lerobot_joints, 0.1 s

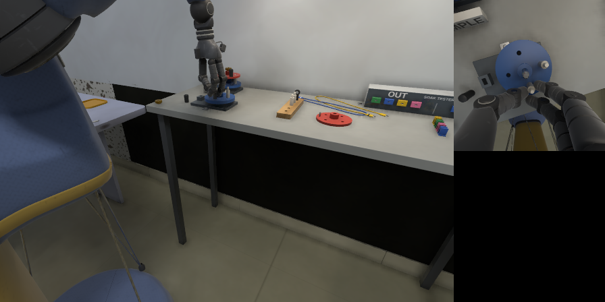R joints 122 13 -116 117 -66 19 -75, 626 24 919, 3 -9 -100, -9 -99 8, 1, tips 0 -13 176, 15 17 179, -15 4 175. Torso joints 573. Base. Camera 34 -637 1152, 62 62 -48, 70 -71 -2
{"j1.pos": 122.0, "j2.pos": 13.4, "j3.pos": -116.0, "j4.pos": 117.1, "j5.pos": -65.9, "j6.pos": 18.7, "j7.pos": -74.9, "grip.pos": 0, "thumb_x.pos": 0.0, "thumb_y.pos": -13.0, "thumb_z.pos": 176.3, "index_x.pos": 15.2, "index_y.pos": 17.0, "index_z.pos": 179.1, "middle_x.pos": -15.2, "middle_y.pos": 3.6, "middle_z.pos": 175.0, "t1.pos": 572.8, "forward.pos": 0.0, "left.pos": 0.0, "turn_left.pos": 0.0}

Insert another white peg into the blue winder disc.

{"j1.pos": 122.1, "j2.pos": 13.3, "j3.pos": -116.0, "j4.pos": 117.2, "j5.pos": -65.9, "j6.pos": 18.7, "j7.pos": -74.8, "grip.pos": 4, "thumb_x.pos": 0.0, "thumb_y.pos": -16.0, "thumb_z.pos": 176.3, "index_x.pos": 15.2, "index_y.pos": 21.0, "index_z.pos": 178.1, "middle_x.pos": -15.2, "middle_y.pos": 8.6, "middle_z.pos": 175.0, "t1.pos": 572.4, "forward.pos": 0.0, "left.pos": 0.0, "turn_left.pos": 0.0}
